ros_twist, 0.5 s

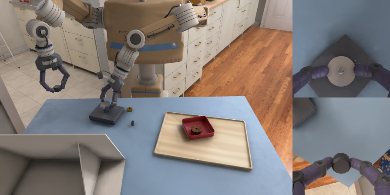R 491 -294 151, 0 0 -100, 66 -75 0, 22, tips 0 -20 145, 0 19 146. L 477 -117 57, 32 -46 -83, -82 -57 0, 34, tips 0 26 130, 0 -25 131. Base. Camera 1201 187 609, -81 -14 -56, -13 99 -5

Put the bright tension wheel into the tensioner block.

right_twist: {linear: {x: 0.000, y: 0.000, z: 0.000}, angular: {x: 0.00, y: 0.00, z: 0.00}}
right_gripper: {position: 0.007}
right_thumb: {thumb_x: 0.000, thumb_y: 0.000, thumb_z: 0.000}
right_index: {index_x: 0.000, index_y: 0.000, index_z: 0.000}
left_twist: {linear: {x: 0.000, y: 0.001, z: -0.004}, angular: {x: 0.00, y: 0.00, z: 0.00}}
left_gripper: {position: 0.037}
left_thumb: {thumb_x: 0.000, thumb_y: 0.020, thumb_z: 0.006}
left_index: {index_x: 0.000, index_y: -0.024, index_z: 0.007}
cmd_vel: {linear: {x: 0.000, y: 0.000}, angular: {z: 0.000}}
